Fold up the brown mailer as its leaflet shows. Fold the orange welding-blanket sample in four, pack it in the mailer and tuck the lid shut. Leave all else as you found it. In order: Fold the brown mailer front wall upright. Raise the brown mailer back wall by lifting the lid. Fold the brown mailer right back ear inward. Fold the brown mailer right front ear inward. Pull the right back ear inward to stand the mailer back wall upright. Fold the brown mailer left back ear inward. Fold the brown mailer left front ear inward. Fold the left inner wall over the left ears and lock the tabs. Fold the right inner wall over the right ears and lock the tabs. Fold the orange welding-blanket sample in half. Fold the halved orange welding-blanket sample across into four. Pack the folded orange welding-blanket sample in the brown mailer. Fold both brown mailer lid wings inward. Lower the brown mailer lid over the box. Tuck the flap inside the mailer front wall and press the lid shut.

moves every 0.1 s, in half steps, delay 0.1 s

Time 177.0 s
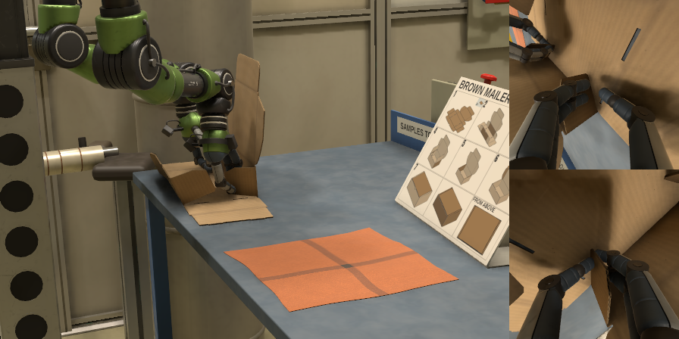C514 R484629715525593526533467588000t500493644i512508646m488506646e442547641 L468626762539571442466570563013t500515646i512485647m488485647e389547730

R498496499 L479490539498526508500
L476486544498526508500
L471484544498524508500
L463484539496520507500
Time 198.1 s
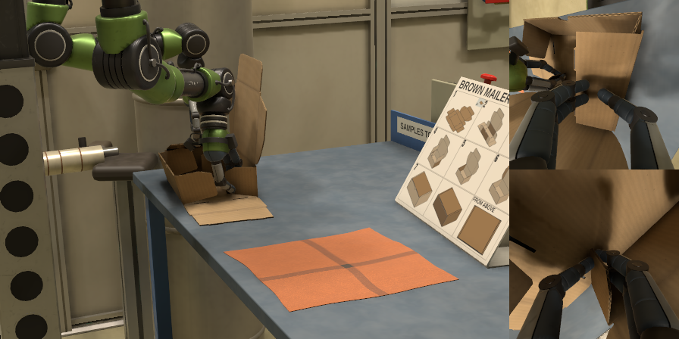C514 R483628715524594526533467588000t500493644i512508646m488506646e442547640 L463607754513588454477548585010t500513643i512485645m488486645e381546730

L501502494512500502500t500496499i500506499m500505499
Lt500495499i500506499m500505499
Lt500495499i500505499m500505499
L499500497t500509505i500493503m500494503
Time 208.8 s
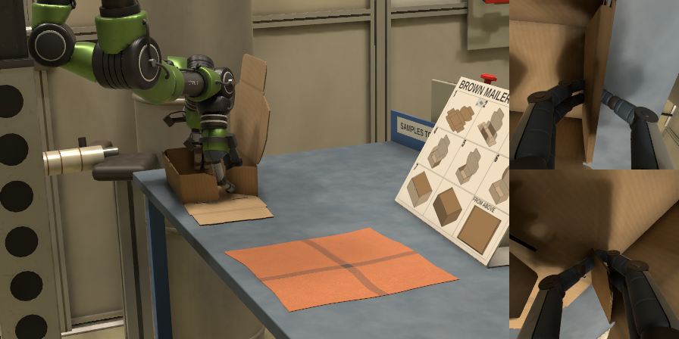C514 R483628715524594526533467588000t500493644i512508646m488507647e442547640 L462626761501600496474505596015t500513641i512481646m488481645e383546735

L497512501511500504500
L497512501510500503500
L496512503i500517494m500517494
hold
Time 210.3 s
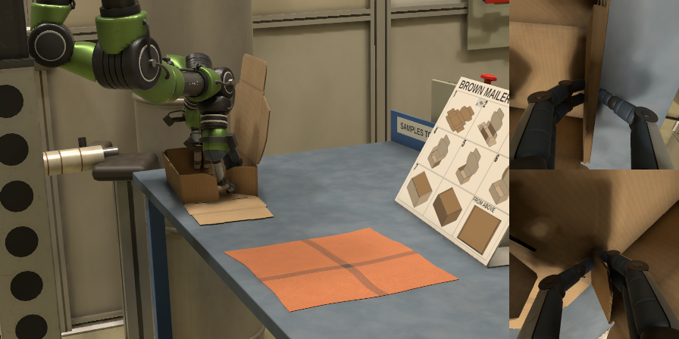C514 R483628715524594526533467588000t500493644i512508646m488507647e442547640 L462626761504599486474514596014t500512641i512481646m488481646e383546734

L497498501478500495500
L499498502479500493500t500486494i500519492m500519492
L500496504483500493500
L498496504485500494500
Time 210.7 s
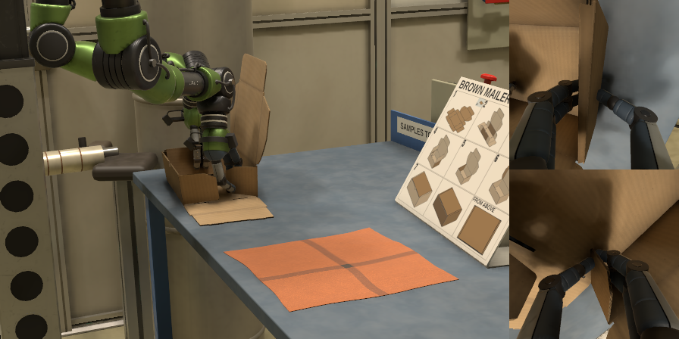C514 R484628715524594526533467588000t500493644i512508646m488507647e441547640 L462626761507596474475527593013t500510640i512480646m488480646e383546733

L499496502489500496500
L498498499490500497500t500488496i500520492m500521492
hold
hold
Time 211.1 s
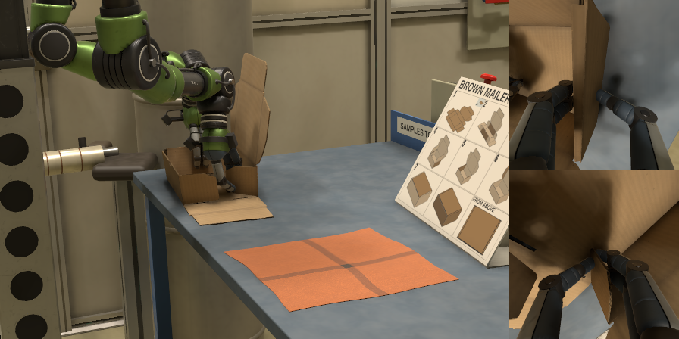C514 R484628715524594526533467588000t500493644i512508646m488507647e441547640 L462626761509594468476534591012t500510640i512480646m488480646e383546732

L498498499
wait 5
L496498498
Lt500489496i500520491m500521490
hold
hold
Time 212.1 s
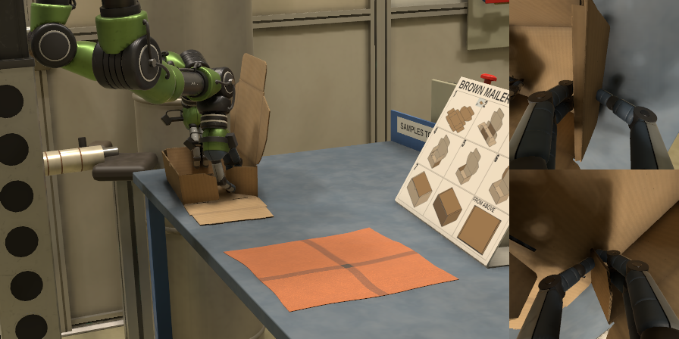C514 R483628715524594526533467588000t500493644i512508646m488507647e441547640 L461626761509594467476534591012t500510640i512480647m488481647e383546731

L498498499505500503500t500491498i500518492m500518491
L499498497513500505500t500496500i500514494m500515493
L500500496522500505500t500499502i500511496m500512495
L501502494525500505500t500500502i500509497m500510496
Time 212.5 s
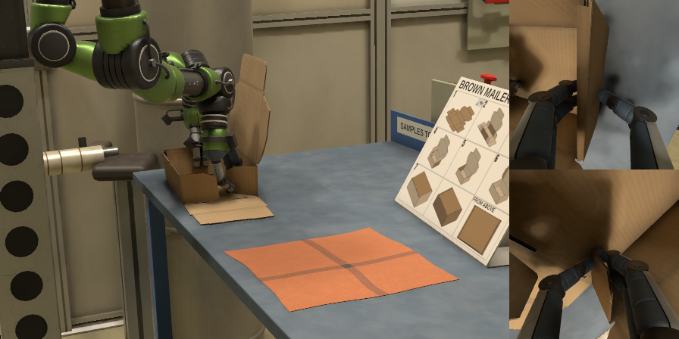C514 R483628715524594526533467588000t500493644i512508646m488507647e441547640 L461626761507596472475529592014t500512642i512481646m488481646e383546732

L499506493524500506500t500501501i500508497m500508496
L499510493524500506500i500506498m500507497
L498514495519500506500i500504498m500505498
L498516495518500505500t500499500i500502499m500503499
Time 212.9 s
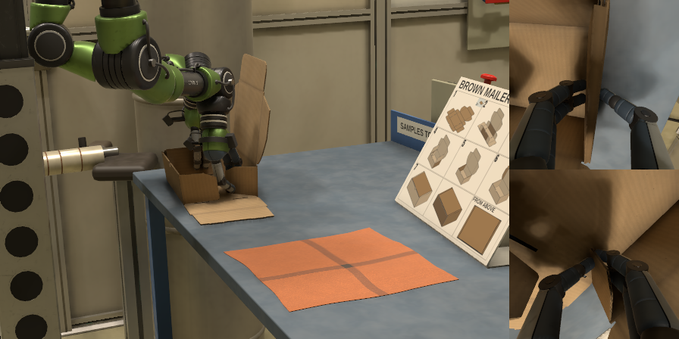C514 R483628715524594526533467588000t500493644i512508646m488507647e442547640 L462626761504599487474513596016t500515644i512482645m488483645e383546734

L499518497513500505500m500502500
L497518496510500503500m500502500
L497516496i500502500
L496514498i500502500
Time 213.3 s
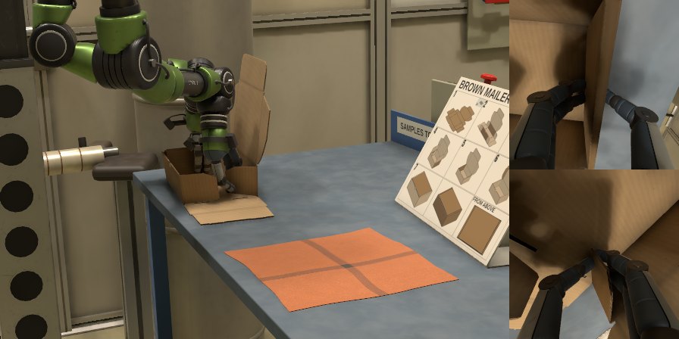C514 R483628715524594526533467588000t500493644i512508646m488507647e442547640 L462628760502600495474505596018t500517644i512481645m488482645e384546735

L496512498
Li500502500m500502500
hold
hold
L496504500t500490496i500506499m500506498
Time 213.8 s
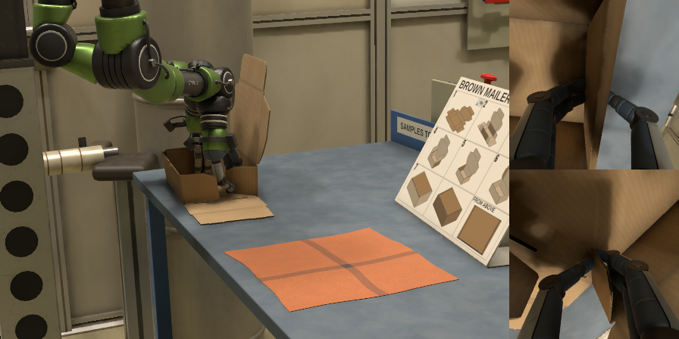C514 R483628715524594526533467588000t500493644i512508646m488507647e442547640 L462629760502600495474505596019t500517644i512481645m488481645e384546736

L496502500t500482492i500513496m500513496
Lt500478489i500516495m500517494
L497500501i500516494
L497498501t500480490i500516494m500517494
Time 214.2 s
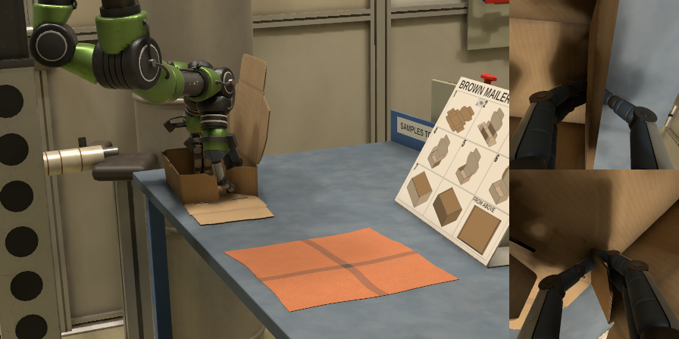C514 R484628715524594526533467588000t500493644i512508646m488507647e441547640 L462629760501600495474505596011t500513642i512484645m488484645e384546736

L497498501498500499500
L497498501
L496500503498500499500
L499498502498500499500
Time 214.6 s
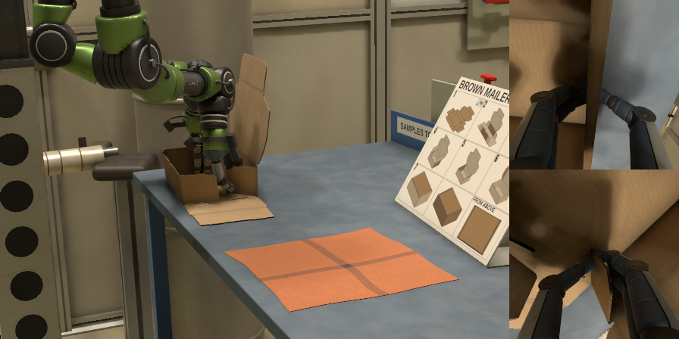C514 R484628715524594526533467588000t500493644i512508646m488507647e441547640 L462629761502600494474506596009t500511642i512485645m488485645e384546735

L497500501
hold
L497500501
hold
hold
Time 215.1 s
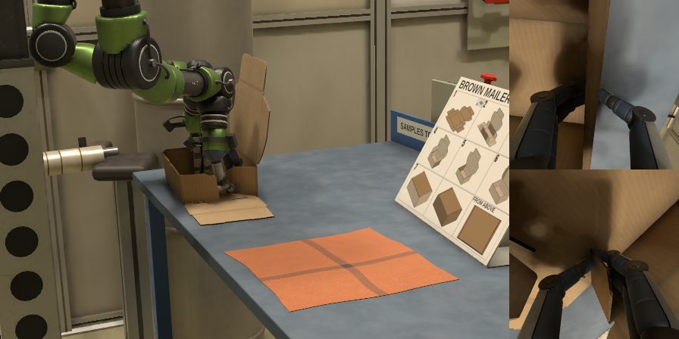C514 R483628715524594526533467588000t500493644i512508646m488507647e441547640 L461629761502600493474507596008t500511642i512485645m488485645e383546735

L498498499
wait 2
L496498500494498499500
L493498501486498497500
L492498502478498495500
L494498503474498493500
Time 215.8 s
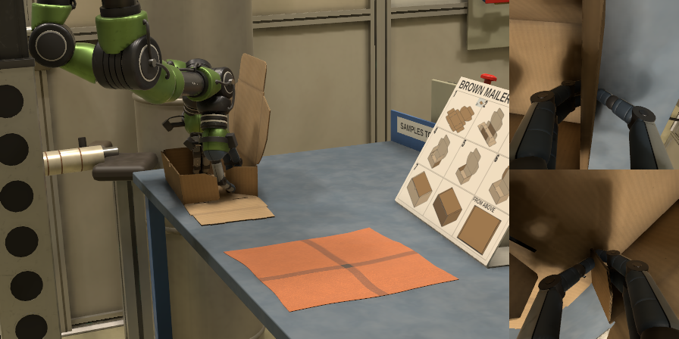C514 R483628715524594526533467588000t500493644i512508646m488507647e441547640 L461629761503599488473512596008t500510642i512484645m488485645e383546735

L498500504474498493500
L498500504477500492500
L498500504482500495500t500485492i500517493m500518492
L498498504487500495500
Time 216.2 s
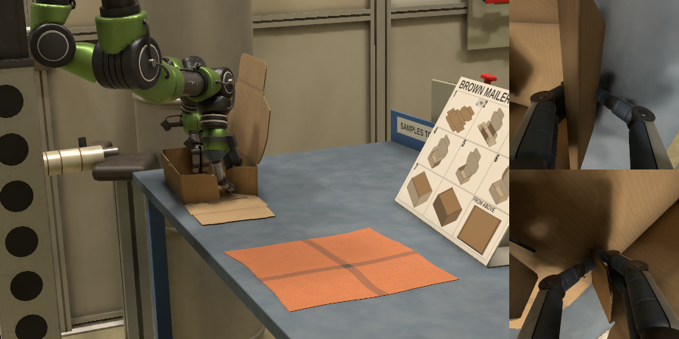C514 R483628715524594526533467588000t500493644i512508646m488507647e441547640 L461629761508596473474528592007t500508641i512484646m488484646e383546732

L497498501492500498500
Lt500486494
L498498499
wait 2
L499498497508500502500
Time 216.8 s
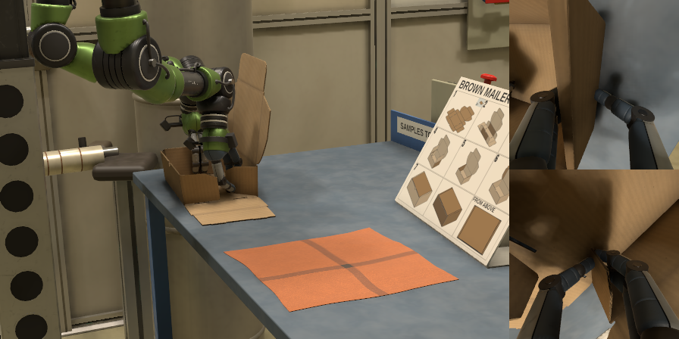C514 R483628715524594526533467588000t500493644i512508646m488507647e441547640 L461629762509595469474532591007t500508640i512483646m488484646e384546732

Rt500509497m500480488 L499498497518500505500
L500498496526500507500
L500498496528500506500
L498500495528500506500
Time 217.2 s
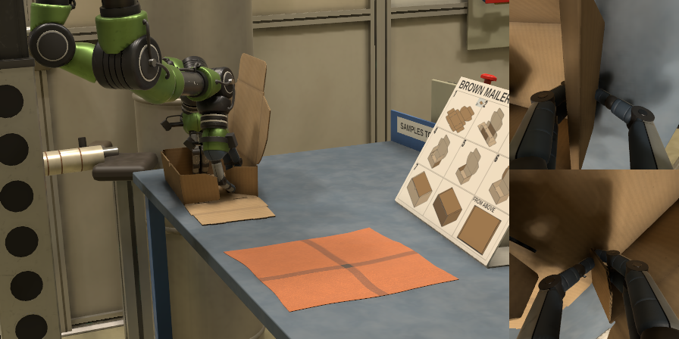C514 R483628715524594526533467588000t500493644i512508646m488507647e441547640 L461629762506598479473522594007t500508641i512484646m488484646e383546733

L498500495527500508500
L498500495526500507500
L500500496524500506500
L499500497518500505500
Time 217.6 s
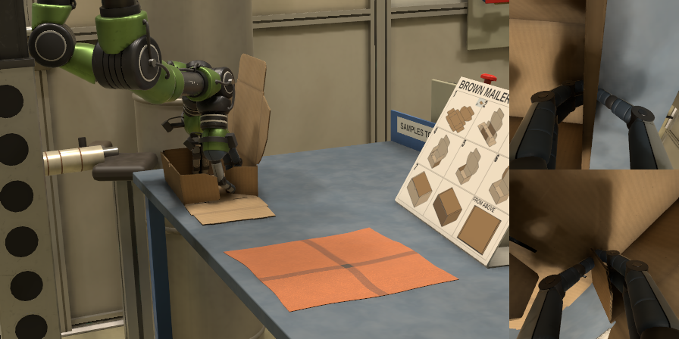C514 R483628715524594526533467588000t500493644i512508646m488507647e441547640 L461629761502600495473505596007t500510642i512485645m488485645e383546735

L498502499513500505500
L498502499508500502500
hold
Lt500484491i500514495m500515494
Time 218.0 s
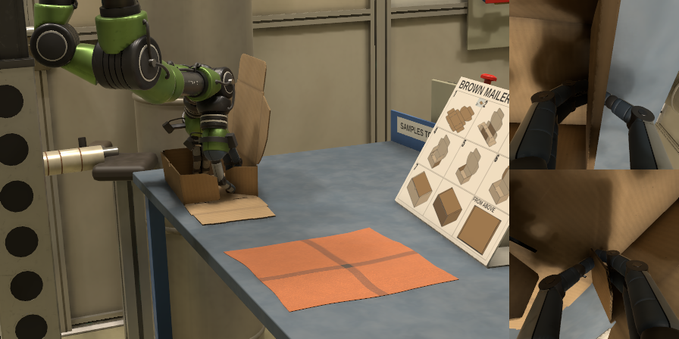C514 R483628715524594526533467588000t500493644i512508646m488507647e442547640 L461629761499600503473497596007t500510642i512486645m488486644e384546736

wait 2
L499500502492500498500
L498500504482500495500
L497500505472500494500
L495500504468500492500
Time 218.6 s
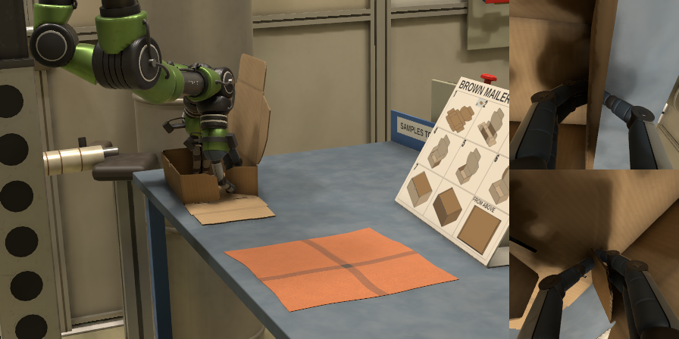C514 R483628715524594526533467588000t500493644i512508646m488507647e442547640 L461629761501600499473501596006t500509642i512485645m488486644e384546736

L495500504469500490500
L495500504473500492500
L498500504474500493500
Ri500489495 L498498504479500493500t500486493i500516494m500517493
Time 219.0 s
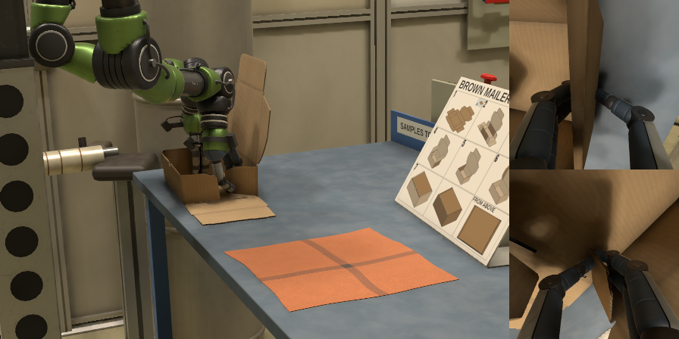C514 R483628715524594526533467588000t500493644i512508646m488507647e442547640 L460630762506598480473520594006t500508641i512485645m488485645e383546733

L499498502485500494500
hold
hold
hold
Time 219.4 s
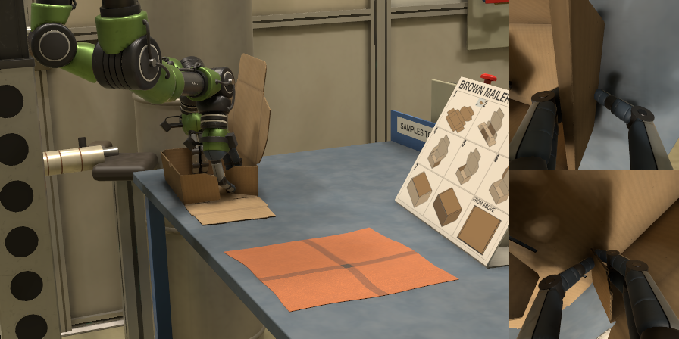C514 R483628715524594526533467588000t500493644i512508646m488507647e442547640 L461630762509595470474531592006t500508640i512484646m488485646e383546732

Li500517492m500518492
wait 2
Rt500505499i500494498m500490495
Rt500501500i500499500m500499500
Rt500498500i500501500m500501500
Rt500497500i500502500m500502500
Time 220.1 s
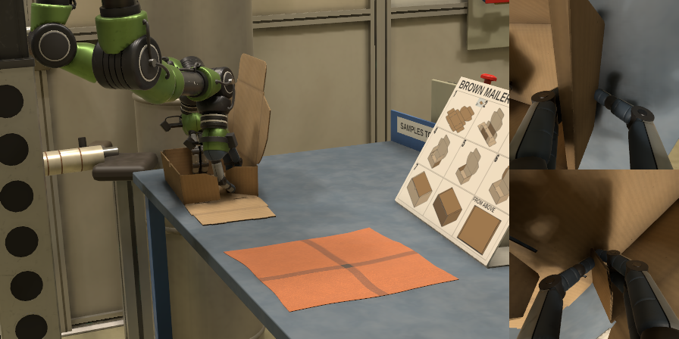C514 R483628715524594526533467588000t500493644i512509647m488509648e441547640 L461630762509595470474531592006t500508640i512484646m488485645e383546732

Rt500495500i500503499m500503499
Rt500494500i500505499m500506499
Rt500493501i500504500
Rt500496501m500503500
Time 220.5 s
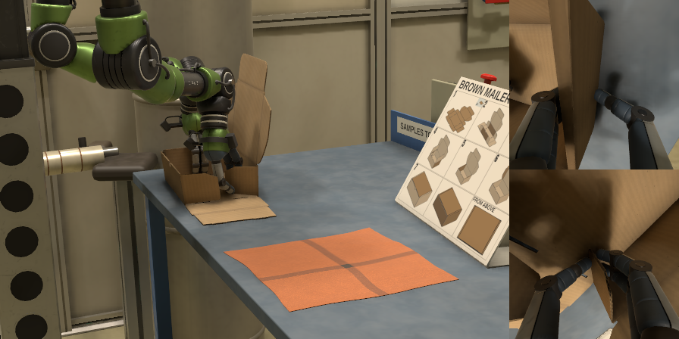C514 R484628715524594526533467588008t500487644i512512646m488513647e441547640 L461629762509595471474531592006t500508640i512485646m488485645e383546732

R498492499t500495501i500504500m500504500 Lt500487494
R497480496i500504500
R495466493t500495500i500506500m500505500
R494452490503498499500t500496500
